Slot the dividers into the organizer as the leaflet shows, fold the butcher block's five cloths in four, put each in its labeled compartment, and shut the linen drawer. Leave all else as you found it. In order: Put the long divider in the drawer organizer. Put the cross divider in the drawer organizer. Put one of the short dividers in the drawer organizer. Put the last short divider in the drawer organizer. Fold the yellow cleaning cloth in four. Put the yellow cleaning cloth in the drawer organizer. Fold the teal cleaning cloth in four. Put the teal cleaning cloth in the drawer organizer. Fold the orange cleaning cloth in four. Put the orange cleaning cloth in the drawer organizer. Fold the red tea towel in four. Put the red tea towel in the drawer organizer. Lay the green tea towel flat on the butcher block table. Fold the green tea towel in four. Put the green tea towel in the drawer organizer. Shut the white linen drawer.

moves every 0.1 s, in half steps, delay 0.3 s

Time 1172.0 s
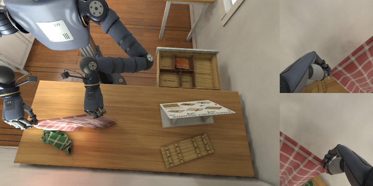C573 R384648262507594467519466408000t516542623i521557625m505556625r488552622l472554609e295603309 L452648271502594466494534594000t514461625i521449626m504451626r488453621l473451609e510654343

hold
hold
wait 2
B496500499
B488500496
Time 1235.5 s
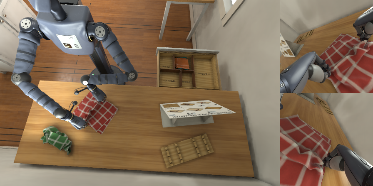C573 R398760270504600501581497441000t514545625i521551626m504547626r488547622l473549609e318686331 L426749312498600496432502573000t515464624i522452625m504453625r487453622l472451609e488708349

R502480501m501496498
R502478501
R500482500
R498488499
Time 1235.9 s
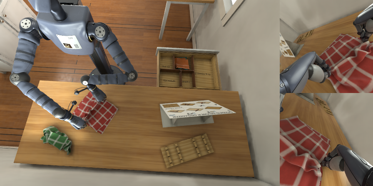C573 R397757270504600501581498441000t514545625i521551626m503547625r488547622l473549609e317684331 L426750312498600496432502573000t515464624i522452625m504453625r487453622l472451609e488708349

Rt501498500i500499500m500503500r500504500l500504500
hold
R502500501
Rt501500499
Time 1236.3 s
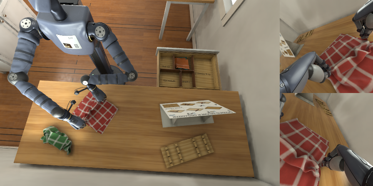C573 R397754270504600501581498441000t514545625i521551626m504547626r488547622l473549609e316682331 L426750312498600496432502573000t515464624i522452625m504453625r487453622l472451609e488708349

Ri500499499m500501500
hold
Rt501503499i500499499m500500499
hold
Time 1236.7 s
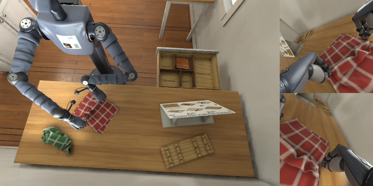C573 R397753270504600501581498441000t514542625i521552626m504550626r488551622l473553609e316682331 L426750312498600496432502573000t515464624i522452625m504453625r487453622l472451609e488708349

Rt501504499
hold
hold
hold
hold
Ri500502500
Rt501503499
hold
hold
Ri501502500
hold
hold
hold
Rt501503499
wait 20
Ri500503500
hold
hold
hold
hold
hold
hold
hold
hold
hold
Ri501503500
hold
hold
hold
hold
hold
hold
hold
hold
hold
hold
hold
hold
hold
hold
hold
hold
Ri500502500
hold
hold
hold
hold
hold
hold
hold
hold
hold
hold
hold
hold
hold
hold
Ri501503500
hold
hold
hold
hold
hold
hold
hold
hold
hold
hold
hold
hold
R500496500i501503501
R500494500t501498500i501506501m500503501r500504500l499503501
R501492503t500486500i501515502m500512501r499512501l496514501
R499490504t500475500i500526501m499522501r500523501l498521501
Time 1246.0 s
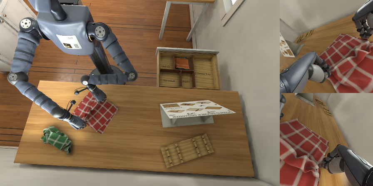C573 R397753270504600501581498441000t513541624i522549625m504550625r488551622l473553609e316682331 L426750312498600496432502573000t515464624i522452625m504453625r487453622l472451609e488708349

R500490507501496498500t500477499m500524500r500518500l499520500
R500492507504492498500t501485499i499517498m501516499r501509499l502514499
R501496510t501494500i499508498r500507499e498496499
R501502510l502503499
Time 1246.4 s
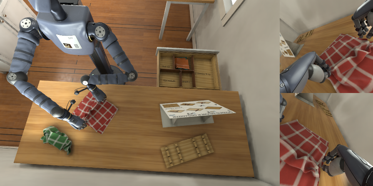C573 R398752271504600501581498441017t513529625i523561628m503561626r487563623l470565611e316681330 L426750312498600496432502573000t515464624i522452625m504453625r487453622l472451609e488708349

R501510510t501500500
R502516508
R499522504t501502500i499499499
R502526501i499499500
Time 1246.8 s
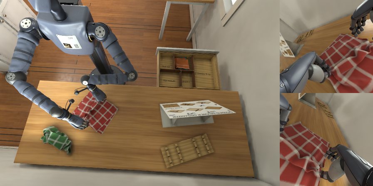C573 R398751273505600503583498444048t514515624i522578626m504577625r487577622l472579609e315681331 L426750312498600496432502573000t515464624i522452625m504453625r487453622l472451609e488708349

R500526500
R500524500
R500518500
R502512501
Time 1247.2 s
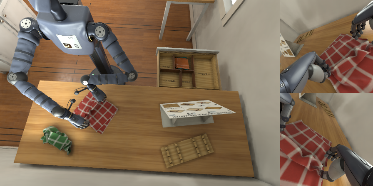C573 R398756274505600503583498444046t515516624i521577625m504577625r487578622l473579609e315683331 L426750312498600496432502573000t515464624i522452625m504453625r487453622l472451609e488708349

R500506500
R500506500
Rt499499501
hold
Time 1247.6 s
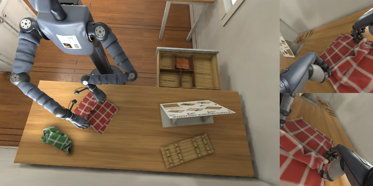C573 R398759273505600503583498444046t515517624i521577626m504577625r487578622l473579609e316686331 L426749312498600496432502573000t515464624i522452625m504453625r487453622l472451609e488708349

hold
R499506502
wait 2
Rt500504500i500496500m500497501r500496500l500497500
Rt501506500i500494500m500496501r500495500l500496500
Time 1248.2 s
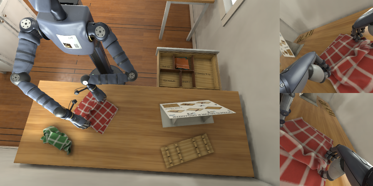C573 R398759274504600503583498444046t515516625i521577626m504577625r487578622l473579609e317686331 L426750312498600496432502573000t515464624i522452625m504453625r487453622l472451609e488708349

Rm500495500r500495500l500495500
Rt500506500i500494500m500494500r500494500l500495500
Rt500506500i500494500m500494500r500494500l500495500
Rt500507500i500494500m500495500r500494500l500495500
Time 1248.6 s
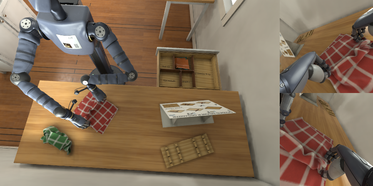C573 R398759274504600503583498444040t515518625i521573626m504575626r487574622l473576609e317686331 L426749312498600496432502573000t515464624i522452625m504453625r487453622l472451609e488708349

Rt500508499i500494499m500494499r500494500l500495500
Rt500508499i500494500m500494500r500494500l500495500
Rt500508499i500494500m500495500r500494500l500495500
Ri500495500m500495500r500494500l500495500
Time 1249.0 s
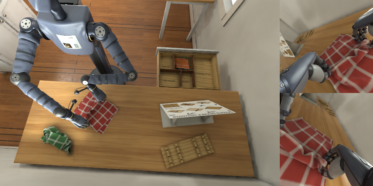C573 R398759274504600503583498444030t515522625i521566626m504568626r487567622l473570609e316686331 L426749312498600495432502573000t515464624i522452625m504453625r487453622l472451609e488708349

Rt500506500i500494500m500495500r500494500l500495500
Rt500505500i500494500m500495500r500494500l500495500
Rt500506500i500494500m500495500r500494500l500495500
Rt500507500i500493500m500495500r500494500l500495500
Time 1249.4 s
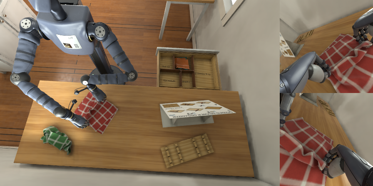C573 R398759274504600503583498444017t515528625i521560626m504561625r487559622l473564609e316686331 L426749312498600496432502573000t515464624i522452625m504453625r487453622l472451609e488708349

Rt500507500i500493499m500495500r500494500l500495500
Rt500508499i500492498m500495500r500494499l500495500
Rt500504499m500494500l500495500
Rm500494499l500495500
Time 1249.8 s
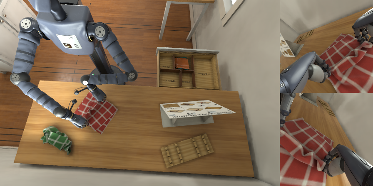C573 R398759274505600503583498444008t515532625i521554626m504555626r487552622l473558609e316686331 L426749312498600495432502573000t515464624i522452625m504453625r487453622l472451609e488708349

Rt500507498i500497499m500498499l500495500
Rt500512497i499495498m500498498
Rt501516496i499493498m500497498
Rt501517495i499492497m500496498
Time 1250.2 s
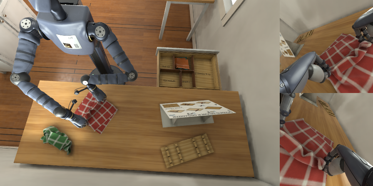C573 R398759274505600503583497444004t515532626i521551626m504551626r487547621l473552610e316686331 L426749312498600496432502573000t515464624i522452625m504453625r487453622l472451609e488708349

hold
hold
hold
hold
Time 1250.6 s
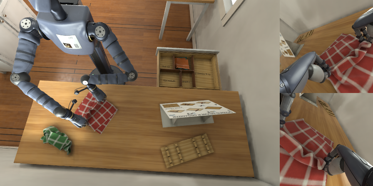C573 R399759274505600503583497444002t516534625i521550625m504552626r487547621l473549609e316686331 L426749312498600496432502573000t515464624i522452625m504453625r487453622l472451609e488708349

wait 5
R496502499
R496498499t501520493i499491496m500495497
R497490501t501521493i499490496
R499482502
R500474500m501495498
R500470500e495478497
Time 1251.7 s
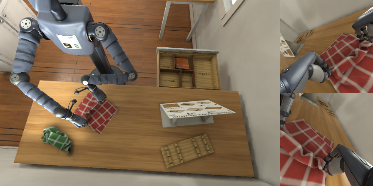C573 R398758274505600503583498444001t516535625i521550625m504551625r487547621l473549609e316685331 L426750312498600496432502573000t515464624i522452625m504453625r487453622l472451609e488708349

R500470500t501521493e495478497
R500474500e494482498
R500480500e496488499
R500486500e494488501
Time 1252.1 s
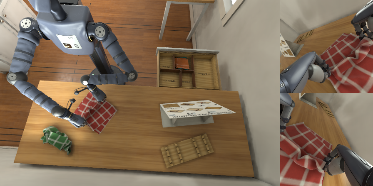C573 R398753274505600503583498444001t516535625i521550625m504551626r487547621l473549609e315683331 L426749312498600496432502573000t515464624i522452625m504453625r487453622l472451609e488708349

hold
R500498500
hold
hold
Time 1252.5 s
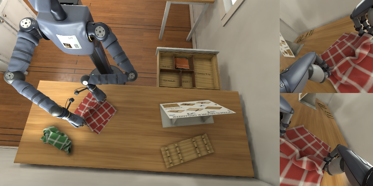C573 R398749274505600503583498444001t516535625i521550625m504551626r487547621l473549609e314679330 L426750312498600496432502573000t515464624i522452625m504453625r487453622l472451609e488708349

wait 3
R499492502 L500492500e501484491
R499484502 L500482500e504470483
R500474500 L500474500e506460477
R500468500 L500468500e505454475
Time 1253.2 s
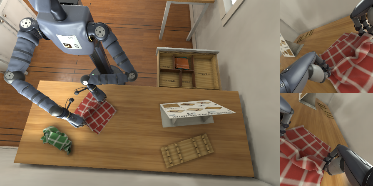C573 R398749274505600503583498444001t516535625i521550625m504551626r487547621l473549609e314679330 L426750312498600496432502573000t515464624i522452625m504453625r487453622l472451609e488708349

R500458500 L500458500e505444472
R497450501 L500450500e506438473
R494442501501502498500 L498444499500502500500e502436475
R493438500501504498500 L498438496500504500500e502438479
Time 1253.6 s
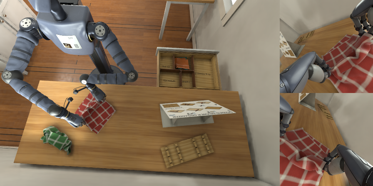C573 R398744274505600503583498444001t516535625i521550625m504551626r487547621l473549609e313676330 L426745312498600495432502573000t515464624i522452625m504453625r487453622l472451609e489700344

R490436501500506500500 L498436496500506500500e501440484
R490436501500508500500 L499438494503506499500e503444488
R486444503500508500500 L497442493503508499500e504444491
R482452505500510500500 L494450494500512500500e502444494
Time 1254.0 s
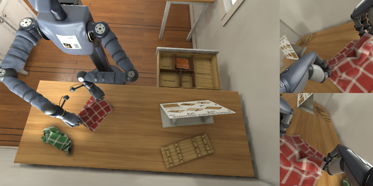C573 R397731274505600503582497442001t516535625i521550625m504551626r487547621l473549609e310667330 L426731311498600495433502575000t515464624i522452625m504453625r487453622l472451609e490684338

R476466508500514500500 L493464493500516500500e506452499
R471476512502518501500 L491478492500518500500e506462502
R467488514502520501500 L491488489500518500500e508468503
R466494515500520500500 L489494488500520500500
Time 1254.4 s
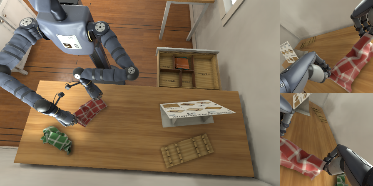C573 R394721274506600502578497438001t516535625i521550625m504551626r487547621l473549609e307662331 L425721310498600496438502578000t515464624i522452625m504453625r487453622l472451609e491675337

R464498517500522500500 L489496488500522500500
R464498517500522500500 L488498489500522500500
R464498517500522500500 L486498488499522502500
R466498518502522501500 L486498488499522502500
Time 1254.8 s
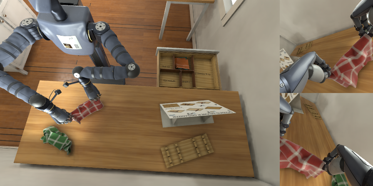C573 R387717277506600502567497426001t516535625i521550625m504551626r487547621l473549609e298656335 L423718308497600497451502587000t515464624i522452625m504453625r487453622l472451609e492668338

R466498518502522501500 L486496488500522500500
R468498519500522500500 L486496486500522500500
R468498519500522500500e478486514 L484498484500522500500
R468498519502522501500 L483498486500522500500
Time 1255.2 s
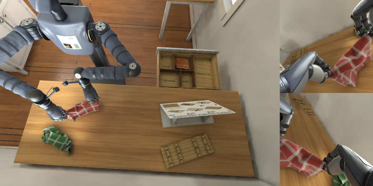C573 R380717280506600501555497417001t515535625i521550625m504551626r487547621l473549609e293654338 L420717305496600497464502593000t515464624i522452625m504453625r487453622l472451609e494668339

R471496519501522503500 L485498487500522500500
R471498519499522502500 L483498486499522502500
R472498520500522500500 L481496485499522502500
R471498522500522500500 L481498485500522500500
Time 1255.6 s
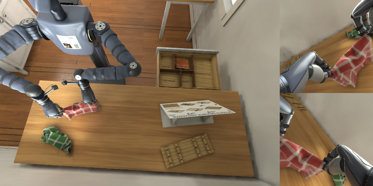C573 R373716284506600500541498409001t515535625i521550625m504551626r487547621l473549609e288651341 L417717302496600498480501598000t515464624i522452625m504453625r487453622l472451609e494667339

R471498522500522500500 L480498487500522500500
R472498520502520501500 L480498487500522500500
R475498519502520501500 L480498487500522500500
R478498519500520500500 L481498485499520502500
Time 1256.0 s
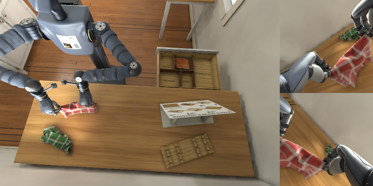C573 R366716289506600498523497403001t515535625i521550625m504551626r487547621l473549609e283651345 L412716299496600499499501600000t515464624i522452625m504453625r487453622l472451609e494667339

R482498517500518500500 L483498489499516502500
R486498514500514500500 L485498490500514500500
R488498511502510501500e501490503 L488498492500512500500
R490498508502508501500 L490498493500510500500
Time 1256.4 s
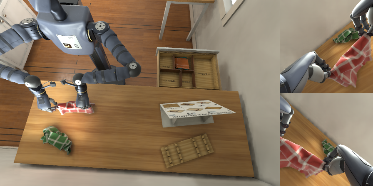C573 R361716293506600498510497401001t515535625i521550625m504551626r487547621l473549609e281651346 L409716296495600499513502599000t515464624i522452625m504453625r487453622l472451609e494668339

R493498507500508500500 L492498494500508500500
R496500507500506500500 L492500497500506500500
R497500505
hold
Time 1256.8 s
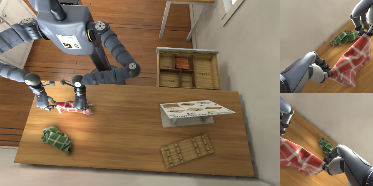C573 R358715295505600498501498400001t515535625i521550625m504551626r487547621l473549609e280649347 L406715294496600499522502598000t515464624i522452625m504453625r487453622l472451609e493668338

R500500500500502500500
R500500500
hold
hold
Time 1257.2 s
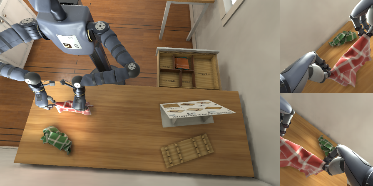C573 R358715296505600498499498400001t515535625i521550625m504551626r487547621l473549609e280650348 L405716294496600500524501597000t515464624i522452625m504453625r487453622l472451609e492668338

hold
hold
hold
hold
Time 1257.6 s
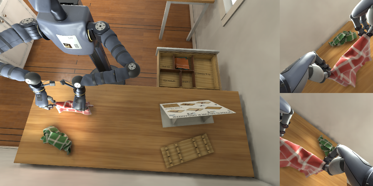C573 R358715296505600498498498400001t515535625i521550625m504551626r487547621l473549609e280650347 L405716294495600500524502597000t515464624i522452625m504453625r487453622l472451609e492668338

hold
hold
hold
B500500501
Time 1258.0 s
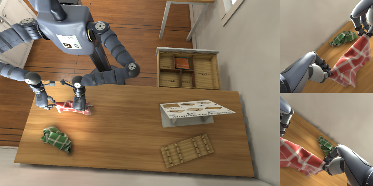C573 R358715296505600498498498400001t515535625i521550625m504551626r487547621l473549609e280650347 L405716294496600500524501597000t515464624i522452625m504453625r487453622l472451609e492668338

B500500506
B500500514
B500500522
R503498499 B500500529
L503500499 B500500537
L503498499 B500500544
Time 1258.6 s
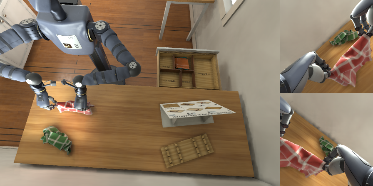C573 R361715295506600498500498400001t515535625i521550625m504551626r487547621l473549609e281650346 L408716294496600499522501598000t515464624i522452625m504453625r487453622l472451609e494668340

R502500501 B500500550
L502500501 B500500555
R502500501 L502500501 B500500561
B500500567
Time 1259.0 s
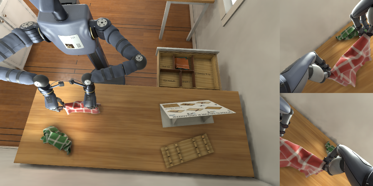C573 R376715293506600498512498401001t515535625i521550625m504551626r487547621l473549609e290650335 L423715297496600499510501599000t515464624i522452625m504453625r487453622l472451609e502668351

R502500501 B500500571
B500500575
R502498501500498500500 L501500503 B500500578
B500500581
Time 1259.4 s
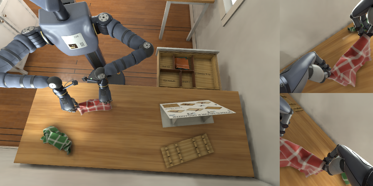C573 R405715293506600500533498406001t515535625i521550625m504551626r487547621l473549609e314650315 L450716308496600498489501599000t515464624i522452625m504452625r487453622l472451609e516668380

B500500583
B500500585
B500500586
B500500586
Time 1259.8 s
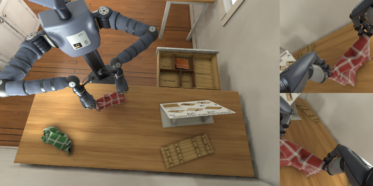C573 R432715299506600501552498415001t515535625i521550625m504551626r487547621l473549609e335650303 L473716323496600497469501595000t515464624i522452625m504452625r487453622l472451609e522668403

R499500502 B500500584
B500500583
B500500581
B500500578
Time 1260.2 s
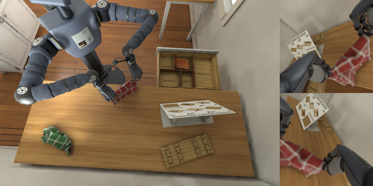C573 R465715317505600503574498433001t516535625i521550626m504551626r487547621l473549609e375650293 L498716351497600496443501582000t515464624i522452625m504452625r487453622l472451609e522668446

B500500574
B500500570
B500500565
B500500560
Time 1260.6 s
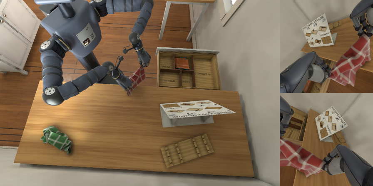C573 R488715338504600504588498452001t516535625i521550626m504551626r487547621l473549609e406650293 L512716379498600496426501567000t515464624i522452625m504452625r487453622l472451609e514668477

B500500554
B500500548
B500500541
L499498497 B500500534
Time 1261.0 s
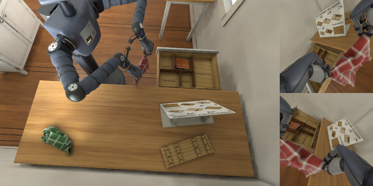C573 R501715355504600504594498467001t516535625i521550626m504551626r487547621l473549609e425650297 L518716400499600495416501554000t515464624i522452625m504452625r487453622l472451609e505668494

R498500496 B500500527
B500500520
B500500512
L499500497
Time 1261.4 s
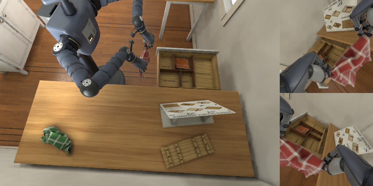C573 R508715369503600505598498478001t516535625i521550626m504551626r487547621l473549609e441650303 L520715415499600495410502544000t515464624i522452625m504452625r487453622l472451609e495668508

R499498497500502500500
hold
hold
R499500502
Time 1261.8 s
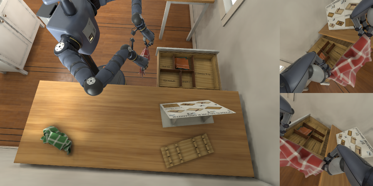C573 R510715372503600505598498481001t516535625i521550626m504551626r487547621l473549609e445650305 L520715418500600495409502541000t515464624i522452625m504452625r487453622l472451609e492668512

hold
hold
hold
hold
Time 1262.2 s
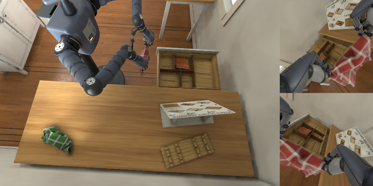C573 R510715372503600505598498480001t516535625i521550626m504551626r487547621l473549609e445650305 L520715418500600496409502541000t515464624i522452625m504452625r487453622l472451609e492668512

hold
hold
hold
hold
hold
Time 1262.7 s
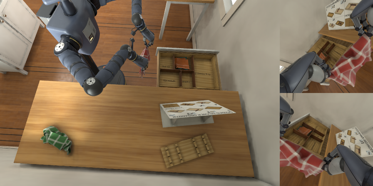C573 R510715372503600505598498480001t516535625i521550626m504551626r487547621l473549609e445650305 L520716418500600496409501541000t515464624i522452625m504452625r487453622l472451609e492668512

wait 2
B504500501
B510500502
B518500503
B526500505
B533500506
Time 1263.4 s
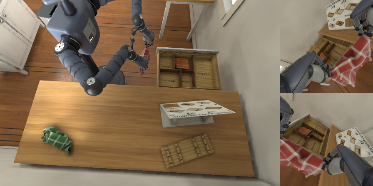C573 R510715372503600505598498480001t516535625i521550626m504551626r487547621l473549609e446650305 L521715418500600495409502541000t515464624i522452625m504452625r487453622l472451609e493668512

B540500507
B546500508
B552501510
B557501511
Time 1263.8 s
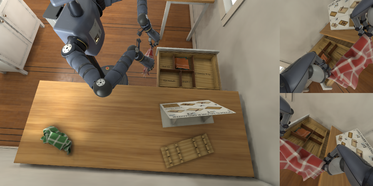C573 R523715371503600505598498482001t516535625i521550626m504551626r487547621l473549609e457650303 L533715417500600495408502539000t515464624i522452625m504452625r487453622l472451609e502668511

B561501510
B565501510
B568501512
B571501512
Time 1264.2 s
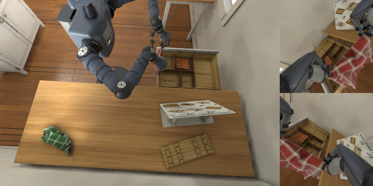C573 R546715370503600505599498485001t516535625i521550626m504551626r487547621l473549609e482650301 L555715417500600495407502537000t515464624i522452625m504452625r487453622l472451609e520668509

B572501512
B572501512
B572501512
B571501512
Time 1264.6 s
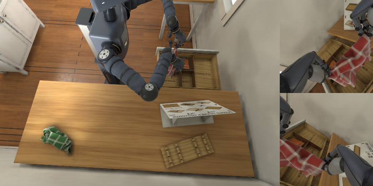C573 R577715370503600505599498488001t516535625i521550626m504551626r487547621l473549609e514650298 L584715417500600496406502533000t515464624i522452625m504452625r487453622l472451609e545668508

B570501512
B567501511
B563500510
B559500509
